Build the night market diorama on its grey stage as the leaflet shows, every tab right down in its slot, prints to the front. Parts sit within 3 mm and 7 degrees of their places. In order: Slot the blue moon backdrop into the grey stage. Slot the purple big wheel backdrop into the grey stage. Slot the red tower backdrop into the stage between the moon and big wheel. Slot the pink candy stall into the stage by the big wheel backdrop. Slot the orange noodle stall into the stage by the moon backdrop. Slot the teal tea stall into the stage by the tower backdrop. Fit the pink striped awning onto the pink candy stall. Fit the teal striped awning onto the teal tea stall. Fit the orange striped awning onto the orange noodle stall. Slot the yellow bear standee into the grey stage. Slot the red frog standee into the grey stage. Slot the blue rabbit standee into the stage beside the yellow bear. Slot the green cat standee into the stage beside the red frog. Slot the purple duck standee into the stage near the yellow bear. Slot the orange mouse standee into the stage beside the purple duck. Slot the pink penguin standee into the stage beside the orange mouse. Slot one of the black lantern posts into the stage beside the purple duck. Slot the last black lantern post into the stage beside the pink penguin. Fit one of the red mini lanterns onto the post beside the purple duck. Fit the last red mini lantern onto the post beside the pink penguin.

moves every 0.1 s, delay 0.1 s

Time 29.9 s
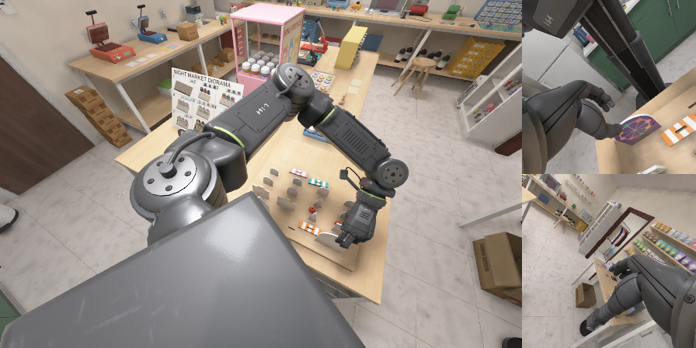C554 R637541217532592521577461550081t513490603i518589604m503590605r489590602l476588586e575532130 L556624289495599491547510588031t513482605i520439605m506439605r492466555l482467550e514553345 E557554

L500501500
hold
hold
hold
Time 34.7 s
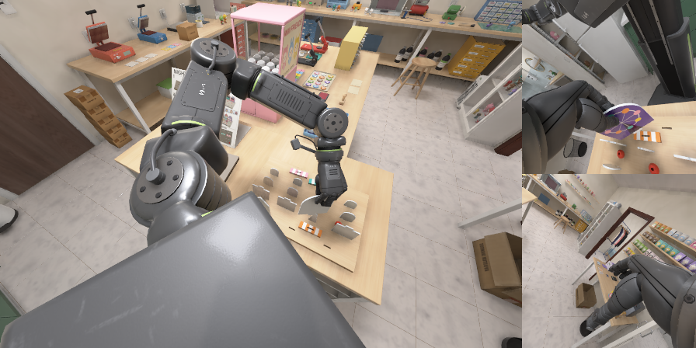C554 R637541217532592521577461550081t513490603i518589604m503590605r489590602l476588586e576532130 L536608311503600491477509597000t513470605i521458606m506457606r491465550l482466545e459547353 E557554

L451504548500456501500
L450505549500457501500
L450505549501457501500
L450505550501456501500t502491497i499503499e433529443
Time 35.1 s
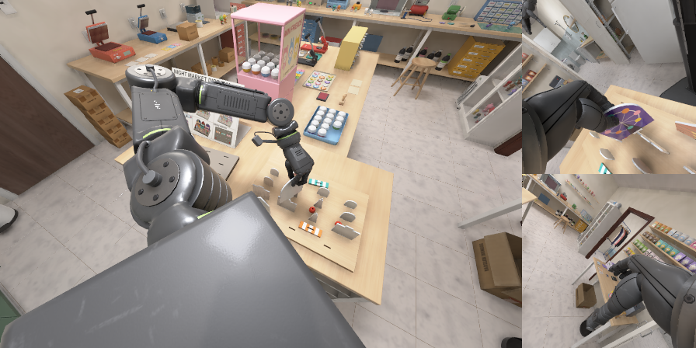C554 R637541217532592521577461550081t513490603i518589604m503590605r489590602l476588586e576532130 L521609327507599492434510574000t513470605i521458606m506457606r491465550l482466545e429557340 E557554

L450505550501456501500e444526442
L450504550500456501500e454520444
L450504550500456502500e462513448
L450505550500456502500e470509453
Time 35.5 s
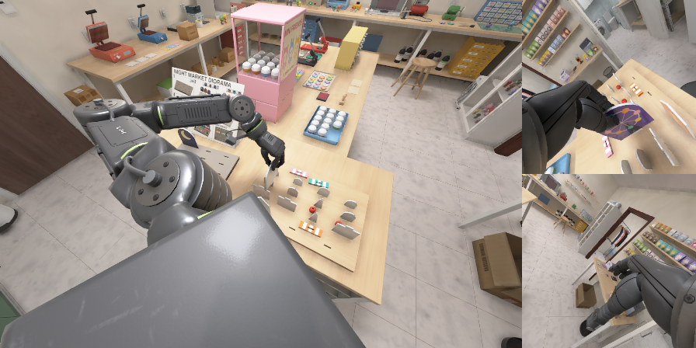C554 R637541217532592521577461550081t513490603i518589604m503590605r489590602l476588586e576531130 L506611343510599496407510534000t513470605i521458606m506457606r491465550l482466545e413564322 E557554

L450505550501456502500
L450504550501456501500
L450504550501456501500
L450504551501456501500e489497477
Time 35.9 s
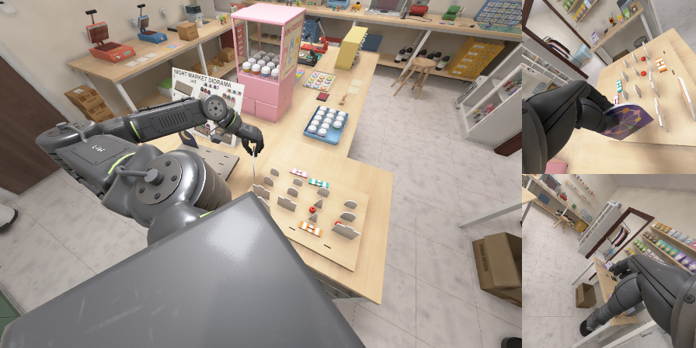C554 R637541217532592521577461550081t513490603i518589604m503590605r489590602l476588586e576531130 L490612359509600500401509486000t513470605i521458606m506457606r491465550l482466545e406565310 E557554

L450504551501456501500e492498482
L451504551501456501500e495497489
L451506550500456501500e497497494
L452510550500456501500
